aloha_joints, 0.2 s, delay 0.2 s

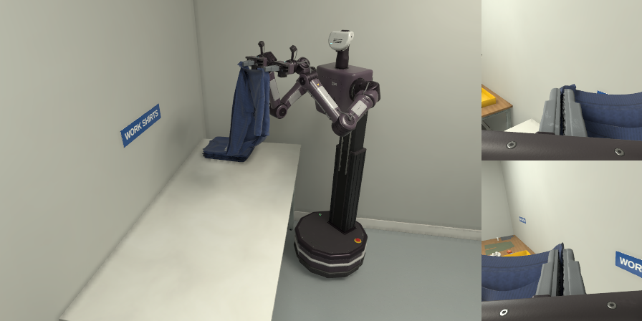R joints 53 1 0 113 -40 -66 39, 633 -125 1550, 96 25 7, 25 -97 1, 4. L joints 70 19 -45 112 9 -79 39, 613 41 1549, 100 -6 7, -6 -100 -1, 3. Torso joints 874. Base. Camera 1552 1328 1909, -46 -76 -47, -84 53 -4
[1.230, 0.336, -0.784, 1.953, 0.161, -1.385, 0.672, 0.03, 0.930, 0.015, -0.005, 1.966, -0.702, -1.154, 0.679, 0.04, 0.874, 0.000, 0.000, 0.000]

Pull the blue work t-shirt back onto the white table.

[1.233, 0.339, -0.788, 1.953, 0.163, -1.387, 0.674, 0.00, 0.930, 0.012, -0.002, 1.966, -0.708, -1.154, 0.679, 0.02, 0.874, 0.000, 0.000, 0.000]
